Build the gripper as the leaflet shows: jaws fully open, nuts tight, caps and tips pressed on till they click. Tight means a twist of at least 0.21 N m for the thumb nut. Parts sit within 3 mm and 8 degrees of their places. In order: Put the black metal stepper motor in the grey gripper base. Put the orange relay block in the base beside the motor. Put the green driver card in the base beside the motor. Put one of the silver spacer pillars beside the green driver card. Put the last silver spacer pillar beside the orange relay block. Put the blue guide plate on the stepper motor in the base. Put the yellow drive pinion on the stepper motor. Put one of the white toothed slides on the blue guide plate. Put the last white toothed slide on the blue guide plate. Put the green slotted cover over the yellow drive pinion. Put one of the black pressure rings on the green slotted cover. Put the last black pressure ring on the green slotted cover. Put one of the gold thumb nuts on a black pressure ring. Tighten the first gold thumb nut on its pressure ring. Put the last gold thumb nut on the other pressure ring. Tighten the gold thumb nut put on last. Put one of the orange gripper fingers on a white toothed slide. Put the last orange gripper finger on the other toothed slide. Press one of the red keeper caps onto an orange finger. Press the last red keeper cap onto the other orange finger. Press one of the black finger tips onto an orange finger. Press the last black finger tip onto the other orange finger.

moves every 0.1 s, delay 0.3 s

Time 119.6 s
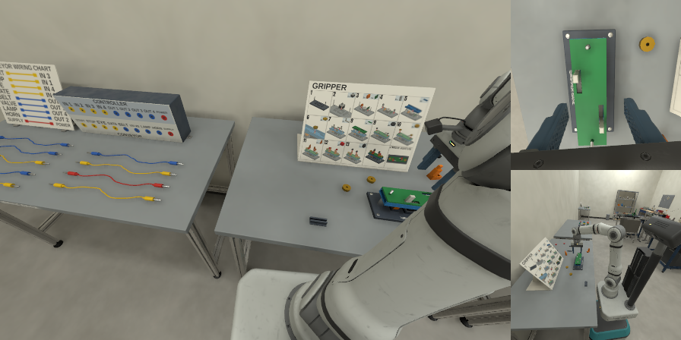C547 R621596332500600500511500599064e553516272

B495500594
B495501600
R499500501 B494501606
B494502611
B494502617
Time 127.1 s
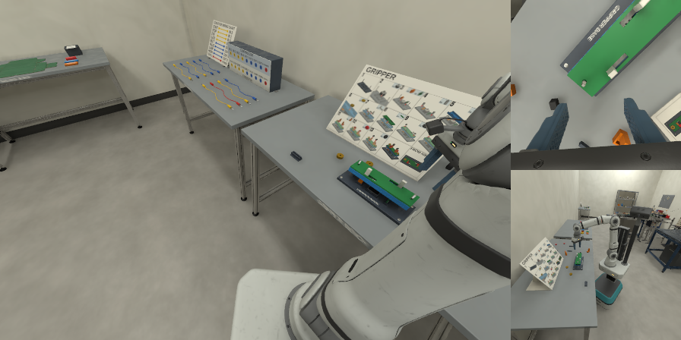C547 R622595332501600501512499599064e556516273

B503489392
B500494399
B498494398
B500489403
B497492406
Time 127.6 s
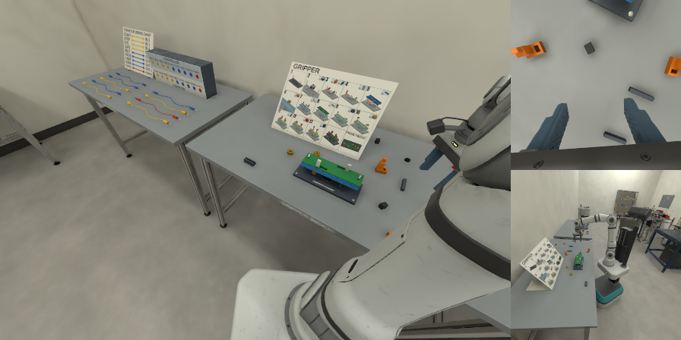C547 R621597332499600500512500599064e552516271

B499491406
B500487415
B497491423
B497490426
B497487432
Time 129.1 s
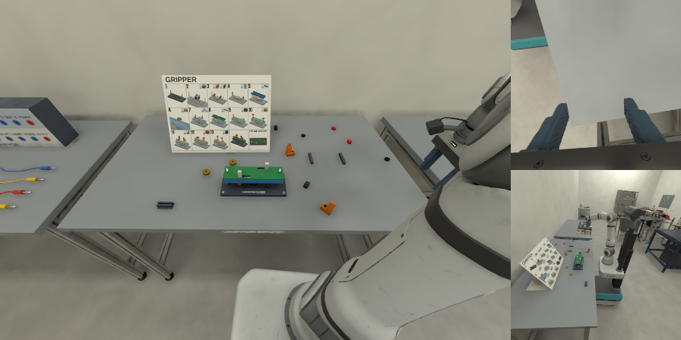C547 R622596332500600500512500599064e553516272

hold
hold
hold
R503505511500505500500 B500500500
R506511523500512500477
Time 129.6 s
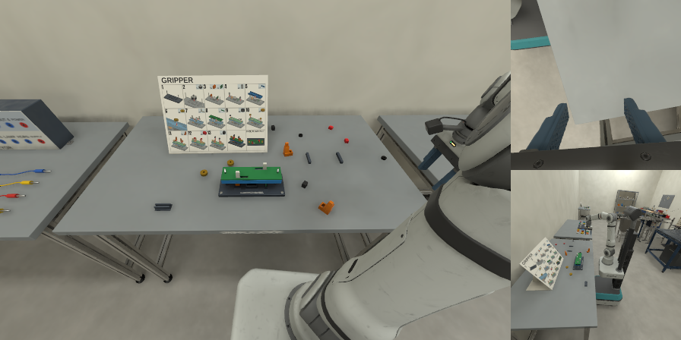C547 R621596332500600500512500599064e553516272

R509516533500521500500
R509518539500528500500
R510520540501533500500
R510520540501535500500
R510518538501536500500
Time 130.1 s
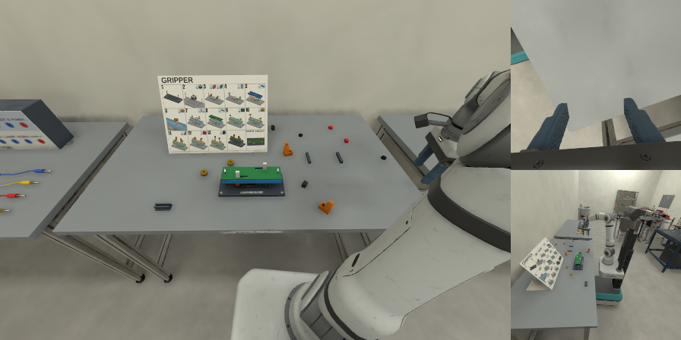C547 R625601345500600500539500592054e561518282

R509518538501536500500
R509518538501536500500
R509518538500536500500
R510519539500536500500
R510519539501536499500
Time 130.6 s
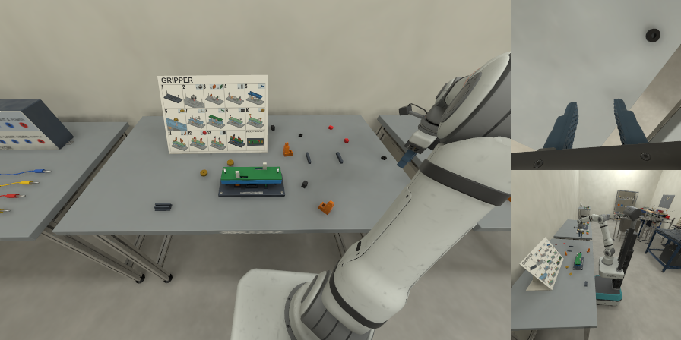C547 R630612365500600500587500548041e572526298

R509518537501532499500
R508516533501527500500
R507513528501521500500
R506510521501516500500
R503505511501509500500
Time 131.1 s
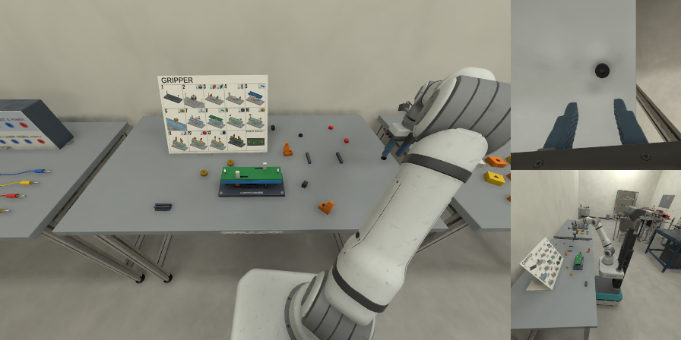C547 R635621385500600500599500490041e580538314

hold
hold
hold
R501506499
R502511497
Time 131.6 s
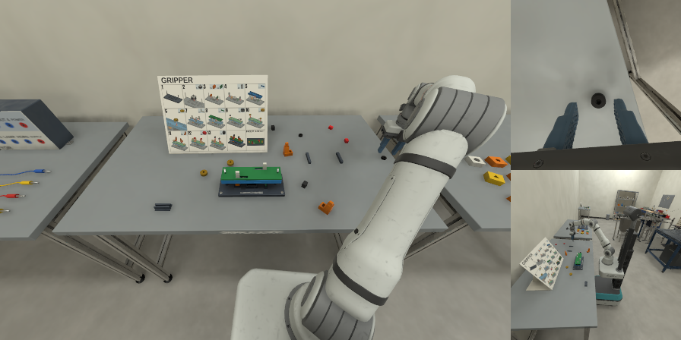C547 R637624391500600501597501475041e583542319

R502515497499500500500
R501514499
R500511500
R500507500
R500503500
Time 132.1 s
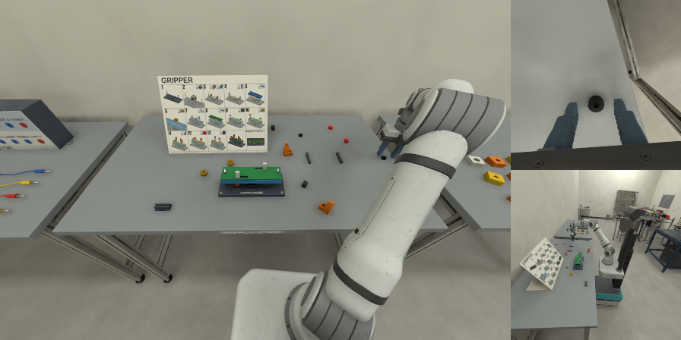C547 R637630390500600500597500475041e584543319

hold
R500500500500500500468
hold
hold
hold
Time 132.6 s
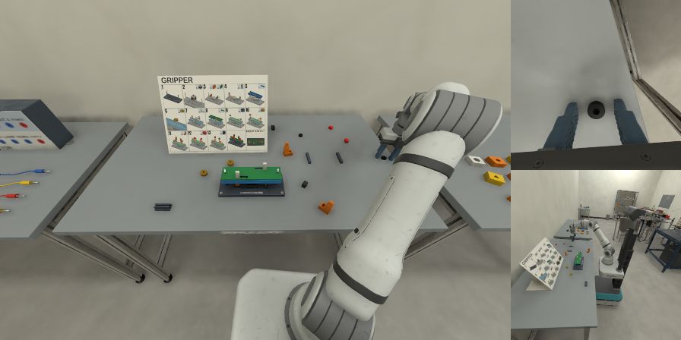C547 R637632390500600500597500475038e584544320

hold
hold
R498499499
R490497496
R479494493500499500500
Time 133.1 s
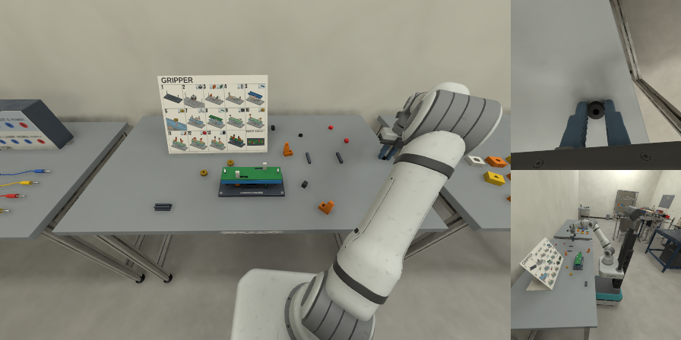C547 R637632390500600500597500475018e584544320

R467491490500498500500
R458489488500497500500
R452487486500497500500
R449486485500497500500
R447487484500497500500
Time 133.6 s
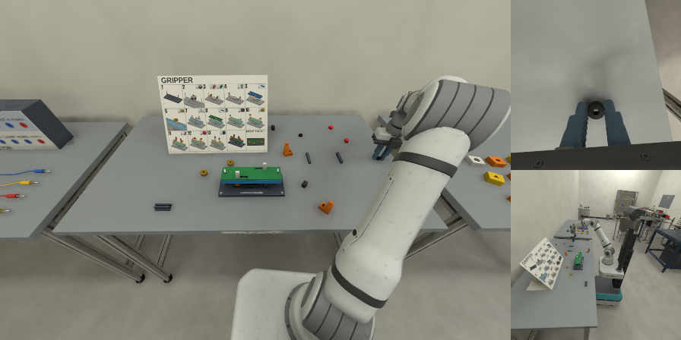C547 R624628386500600500597500477018e576536314

R447487484500497501500
R447486484500496501500
R447486485499496501500
R447486485499496501500
R448487485500496500500
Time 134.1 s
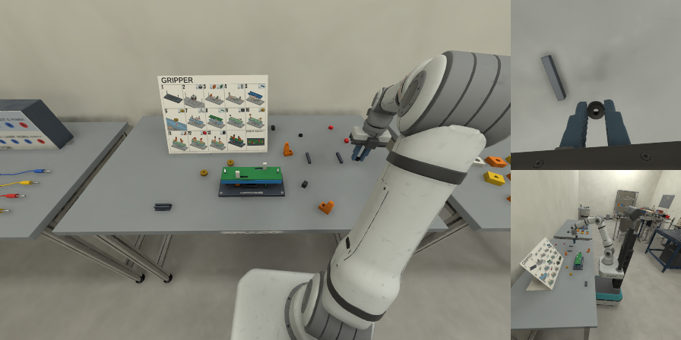C547 R596621378500600501599500483018e560524301

R447486484500496500500
R447486484500496501500
R447487485500496501500
R447487485499497501500
R447486484499497501500
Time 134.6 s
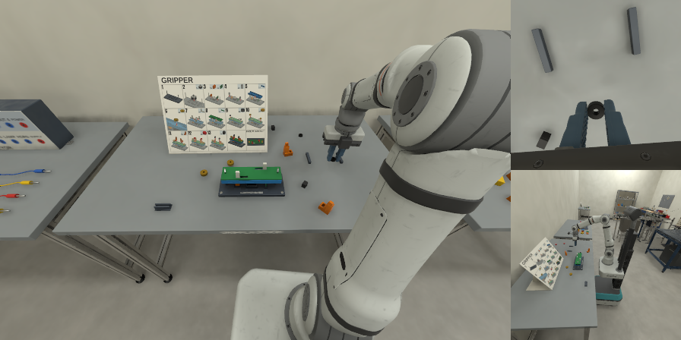C547 R565614369500600501600500491018e548518287

R448486485500496501500
R448486485500496501500
R450488486499497500500
R456491488500498500500
R463494490500498501500
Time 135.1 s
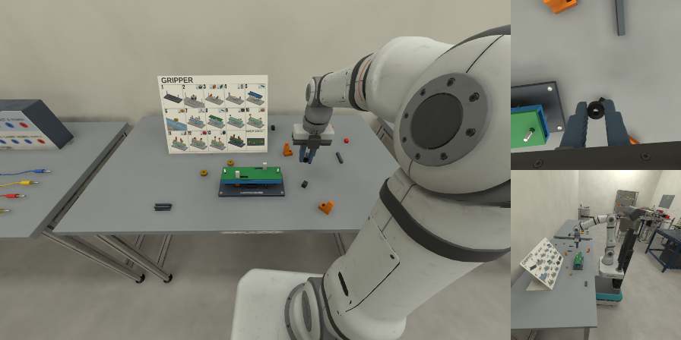C547 R540607362500600501600500497018e542516275

R473500492
R482505495
R491505498
R497502500
R500500500500499500500
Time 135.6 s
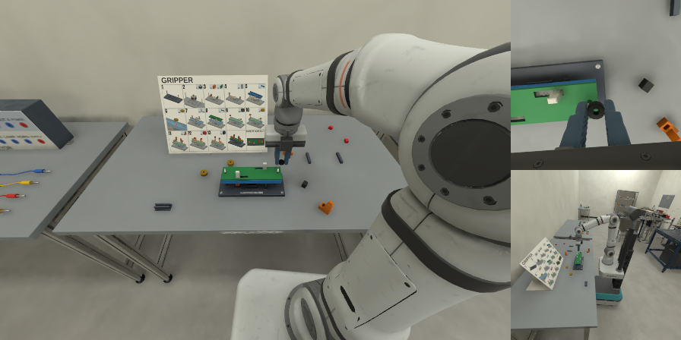C547 R523606357500600500600500500018e540515271

R500500500
hold
R500501499
R500503497
R500504496500500501500
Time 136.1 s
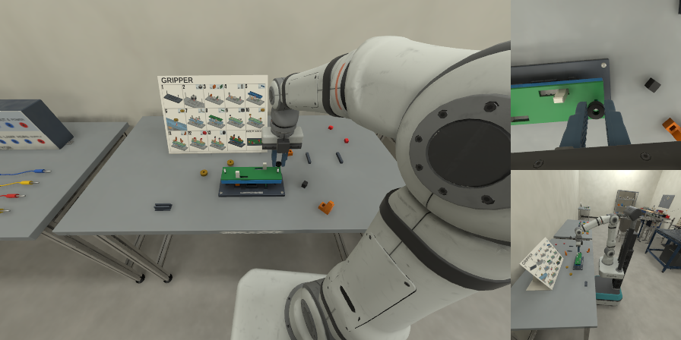C547 R522606357500600500600500501018e540515272

R500504496
R500503497
R500503499
R500503500
R500504500
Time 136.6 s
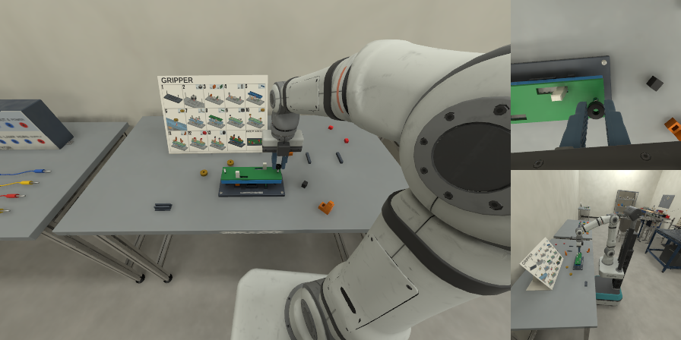C547 R522608355499600500600501501018e540515271

R500509500
R500514500
R500512500
R500507500
hold
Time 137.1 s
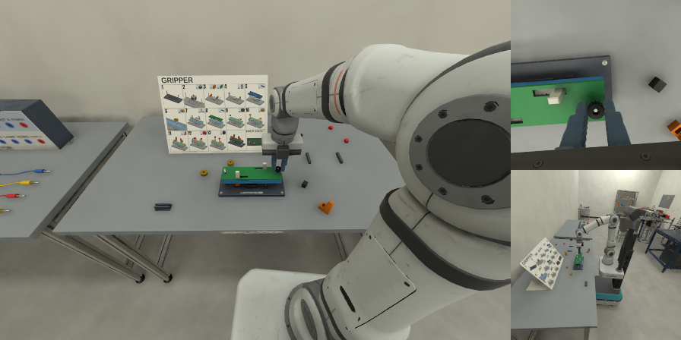C547 R522613355499600500600501501018e540515272

hold
hold
R500500500500500500510
R500500500500500500509
hold
hold
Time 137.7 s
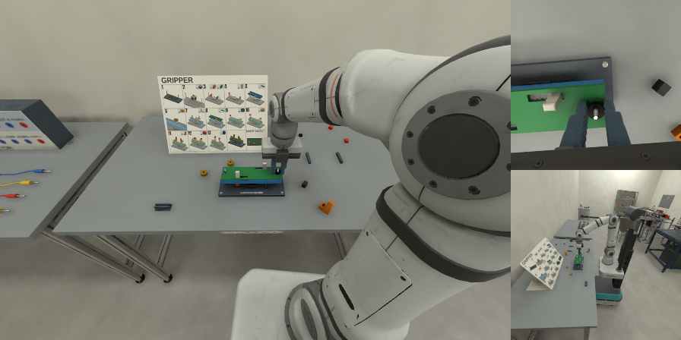C547 R522614355499600500600501501018e540515273

R501494501
R502483503
R505477512500500500514
R511479525
R517489537
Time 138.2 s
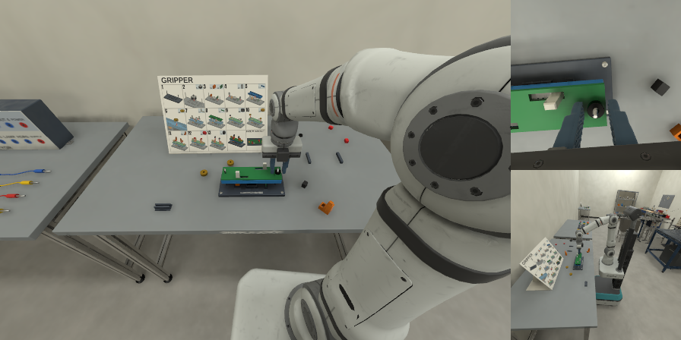C547 R522611356499600500600501501027e540515272

R520500544
R521506547
R522508548
R522509547
R522509547
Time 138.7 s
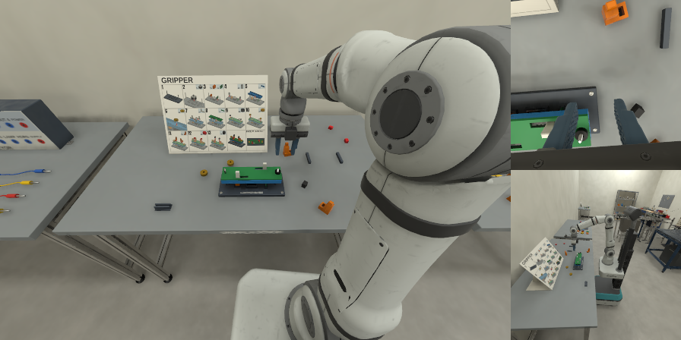C547 R531607375499600500600501501041e540518287

R521509547
R521509547
R521509547
R521509548
R521510546
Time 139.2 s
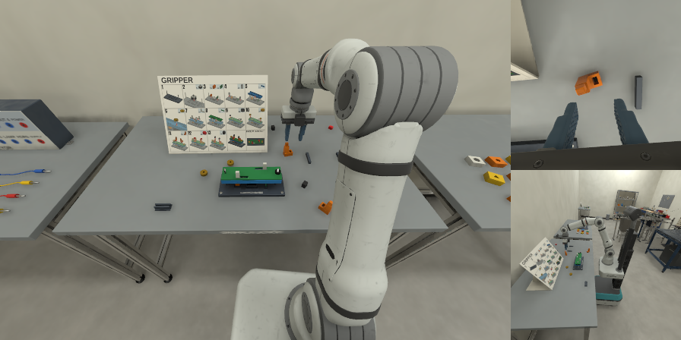C547 R543611400499600499600501501041e542527311

R520511544
R518512540501500499500
R515515533
R510518523
R506519513
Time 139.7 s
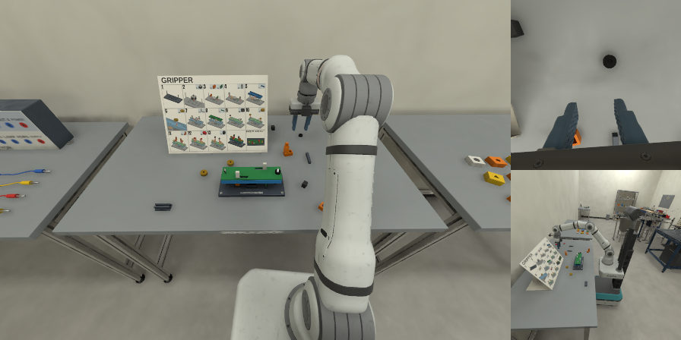C547 R554617424499600500600501501041e546543332

R503515506
R501507502
hold
hold
hold
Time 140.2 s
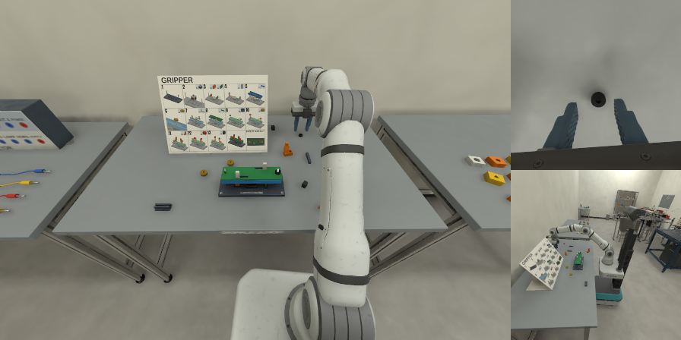C547 R557625431500600500600500501041e548551339

hold
R502506499
R503513498
R502515499
R500512499
R500508500
R500505500
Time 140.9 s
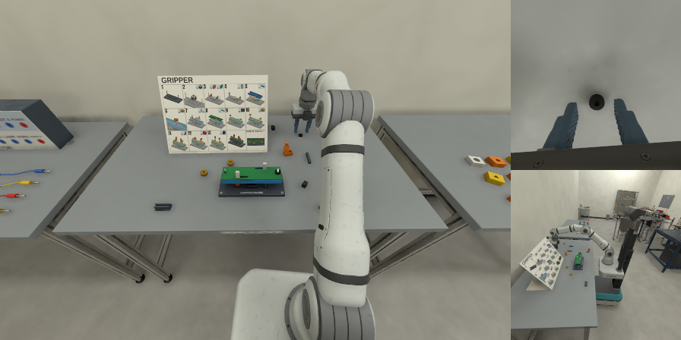C547 R558628430500600500600500501041e548551340

R500503500
hold
hold
R500500500500500501467
hold
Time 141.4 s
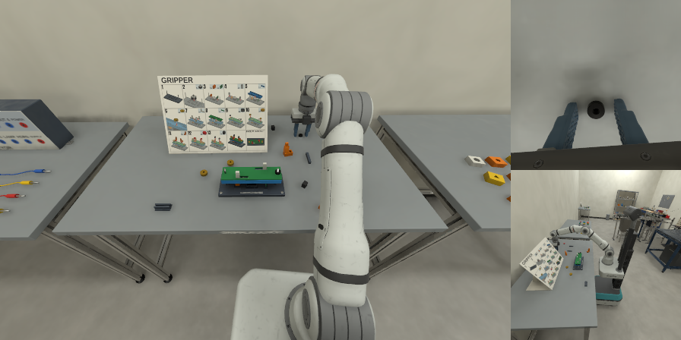C547 R558632430500600500600500501041e549552340

R500500500500500500500
hold
hold
hold
hold
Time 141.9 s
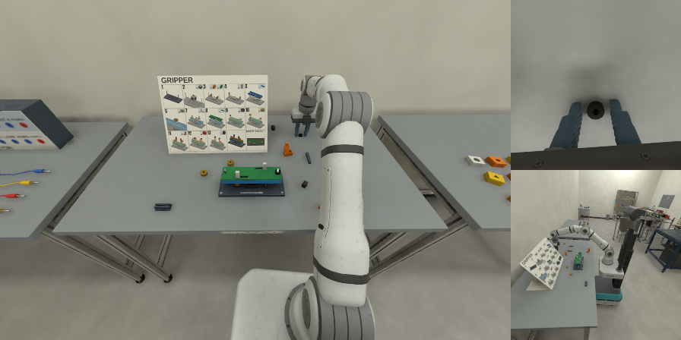C547 R558632431499600500600501501023e549552340

hold
R500494499
R500483498
R496472493
R490465486
R483467475
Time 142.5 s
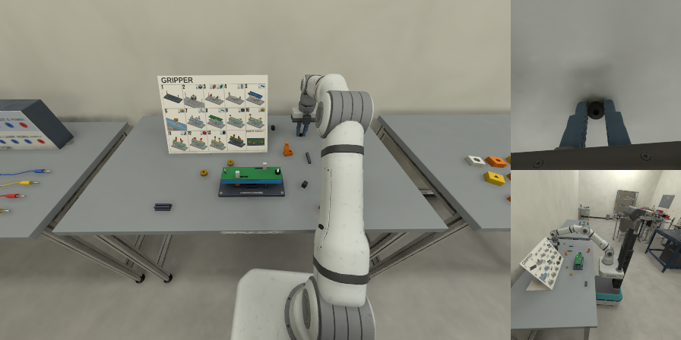C547 R558629430499600500600501501019e549551339

R477475464
R472484457
R469490455
R469492454
R469493454
